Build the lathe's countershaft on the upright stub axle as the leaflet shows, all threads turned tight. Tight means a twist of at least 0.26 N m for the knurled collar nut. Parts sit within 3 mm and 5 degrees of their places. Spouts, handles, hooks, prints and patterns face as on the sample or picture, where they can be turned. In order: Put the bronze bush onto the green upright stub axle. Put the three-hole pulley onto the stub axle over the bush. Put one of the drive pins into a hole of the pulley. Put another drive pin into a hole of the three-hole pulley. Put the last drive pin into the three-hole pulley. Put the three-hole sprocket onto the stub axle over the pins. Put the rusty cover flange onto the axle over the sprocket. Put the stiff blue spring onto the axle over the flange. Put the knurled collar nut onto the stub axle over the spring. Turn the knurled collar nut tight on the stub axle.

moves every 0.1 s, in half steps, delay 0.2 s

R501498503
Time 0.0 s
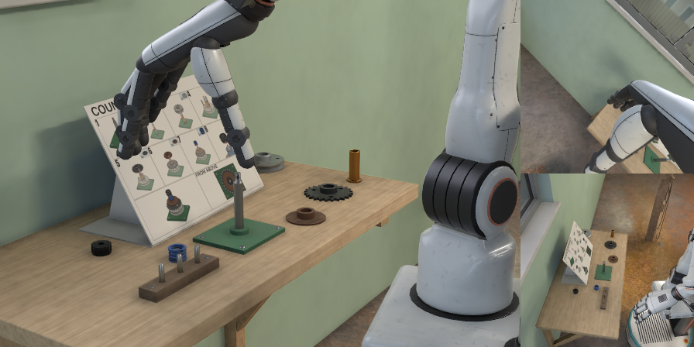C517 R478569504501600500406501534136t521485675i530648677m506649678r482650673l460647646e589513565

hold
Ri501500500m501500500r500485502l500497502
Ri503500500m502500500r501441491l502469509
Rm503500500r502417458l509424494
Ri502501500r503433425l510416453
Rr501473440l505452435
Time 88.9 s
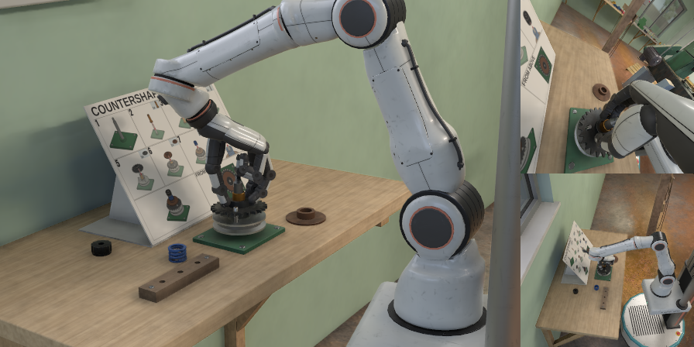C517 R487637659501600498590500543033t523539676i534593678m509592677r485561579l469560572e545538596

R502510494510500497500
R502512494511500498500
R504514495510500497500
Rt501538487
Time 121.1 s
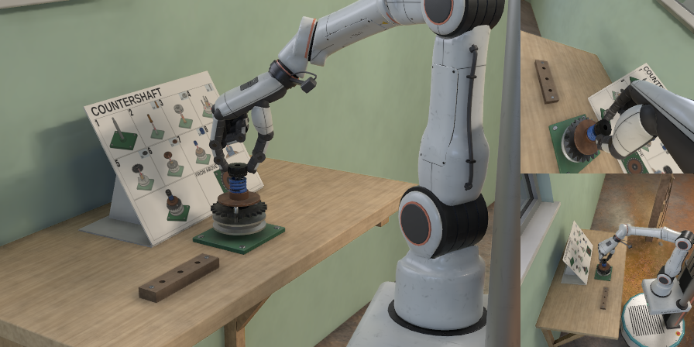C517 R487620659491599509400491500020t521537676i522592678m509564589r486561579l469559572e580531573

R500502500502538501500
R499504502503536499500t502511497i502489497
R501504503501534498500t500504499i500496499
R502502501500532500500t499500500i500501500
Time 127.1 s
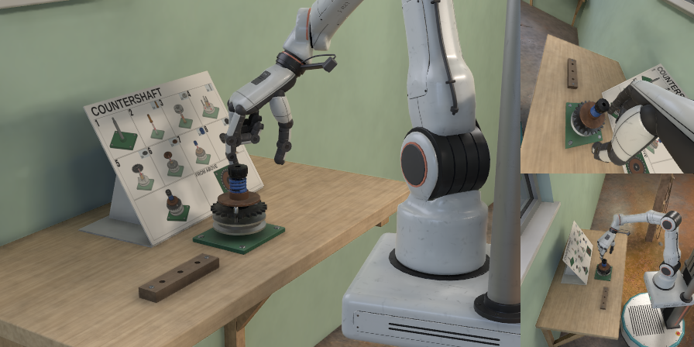C517 R498620670499600499407499463048t522520676i518618678m508562605r486557594l470556584e565510603

R501502456499474497500
R484502460499476497500i501506501
R468502471499476497500i500509501
R456502486498476499500i499513501
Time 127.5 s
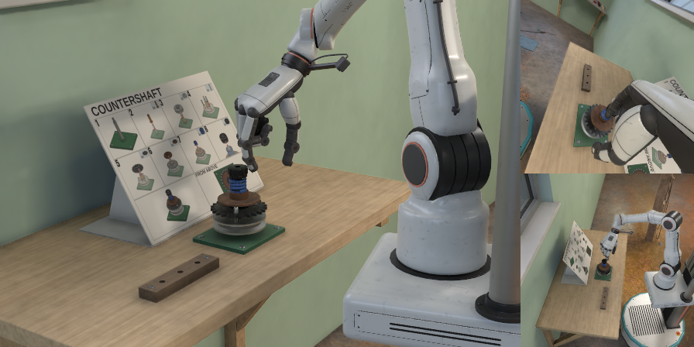C517 R502620663500600499416499445039t522521676i523601677m508562605r486557594l470556584e566510602

R451502506500478500500i498514501
R450502522500478500500i497513501
R459502536501480498500i497505500
R473502541500480500500i497499500
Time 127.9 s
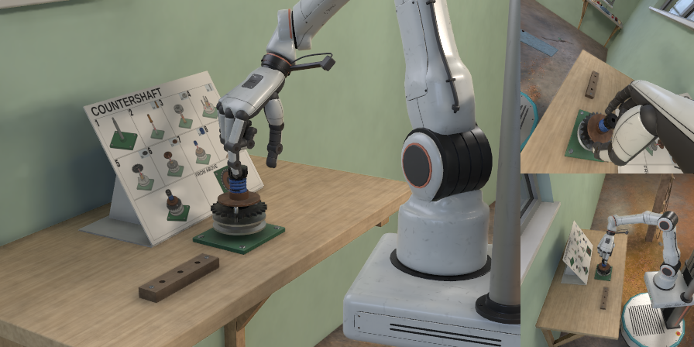C517 R494620661500600498426499432047t522521676i524617678m508562605r486557594l470556584e562511606

R488500545500478500500i498496500
R502500543500480500500i499494500
R506500525502488501500i501492500
Ri502491500
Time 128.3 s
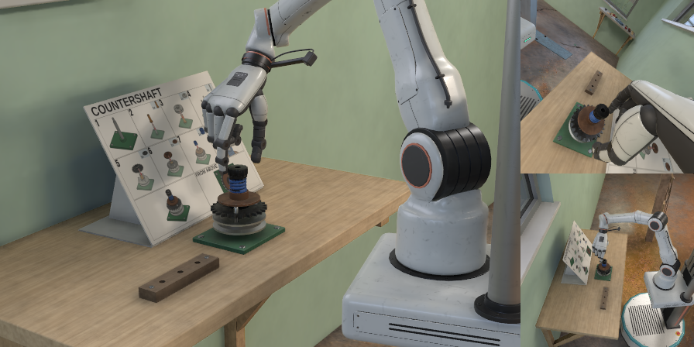C517 R489621670500600498439499421049t522520676i519620678m508562605r486557594l470556584e554517617

Ri502492500
Ri502492500
hold
Ri502494500
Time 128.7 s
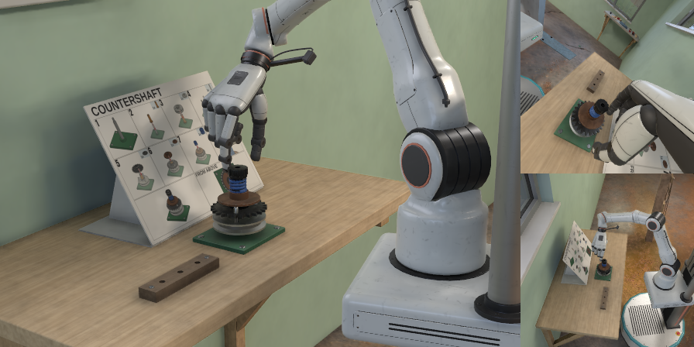C517 R489621673500600498441499419046t522520676i520614678m508562605r486557594l470556584e553519621

R513500498i502497500
R530500504
R544500501i502499500
R547502487
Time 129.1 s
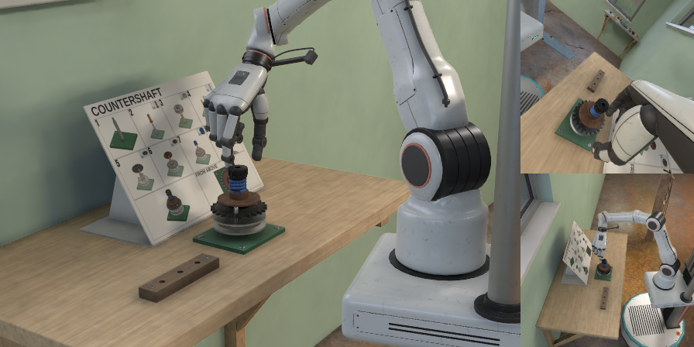C517 R491621674500600499441499419043t522521676i520609678m508562605r486557594l470556584e554519621

R535502472i502504500
R524502462i501506500
R509500457499500497500i500508501
R495500456i500510501
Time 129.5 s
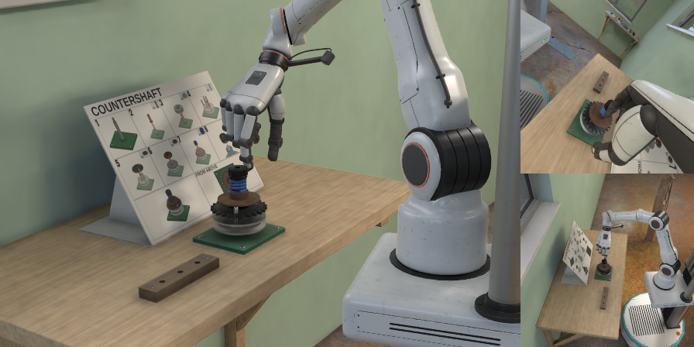C517 R499621671499600499441499419041t522521676i523604677m508562605r486557594l470556584e558516617

R479500463i499511501
R465500473i498512500
R460498488i497511500
R456500503i497507500
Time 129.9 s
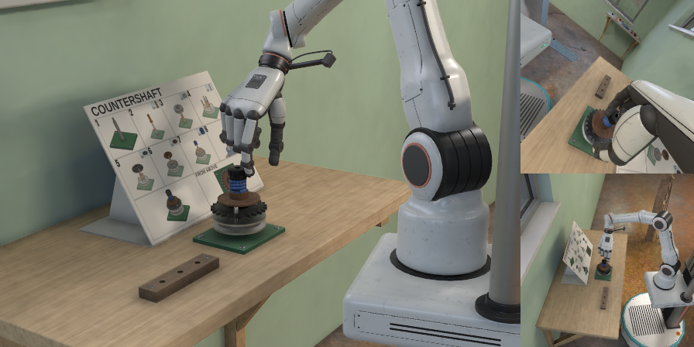C517 R498621664500600498442499419043t522521676i525608678m508562605r486557594l470556584e558514613

R462500505i497500500
R463498497i497496500
R474498489i498495500
R488498485i501495500
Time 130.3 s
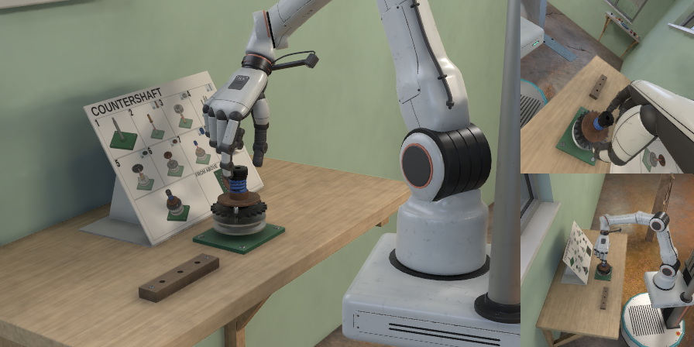C517 R488621664501600498441499419048t522520676i521618678m508562605r486557594l470556584e554516615

R502498484t500504500
R505496480i501492500
R505496480t500504500i500495500
Rt500503501i500495500
